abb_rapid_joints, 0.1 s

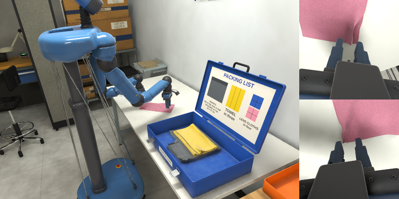R joints -24 25 79 1 -102 -112, 550 -4 61, 3 3 -100, 69 72 5, 26. L joints -12 -8 121 -3 -112 -33, 377 165 62, 4 4 -100, -68 -73 -5, 26. Torso joints 691. Base. Camera -94 -1368 850, 30 85 -43, 93 -37 -7
T_ROB_R: MoveAbsJ [-23.8,25.4,78.7,1.0,-101.5,-112.5], vmax, fine, tool0;
T_ROB_R: g_MoveTo 25.8;
T_ROB_L: MoveAbsJ [-11.6,-7.6,121.5,-2.7,-112.1,-32.7], vmax, fine, tool0;
T_ROB_L: g_MoveTo 26.1;
Set_torso [691.1];
Set_base [0.0,0.0,0.0];

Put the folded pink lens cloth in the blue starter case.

T_ROB_R: MoveAbsJ [-23.7,25.6,78.2,1.0,-101.7,-107.6], vmax, fine, tool0;
T_ROB_L: MoveAbsJ [-11.1,-6.4,120.4,-2.5,-112.6,-37.3], vmax, fine, tool0;
